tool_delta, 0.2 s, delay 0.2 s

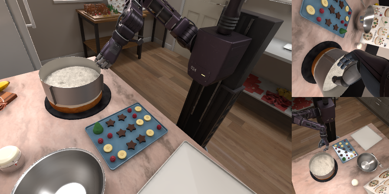R -138 337 587, -56 68 46, -19 44 -88, 30, tips 13 18 104, 18 61 105, 3 61 105, -10 61 102, -23 63 92. Base. Camera 527, 7 66 75, 99 -11 0

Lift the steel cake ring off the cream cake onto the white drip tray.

R496493507490525549501t500499500i500500500m500500500r500500500 B500500500
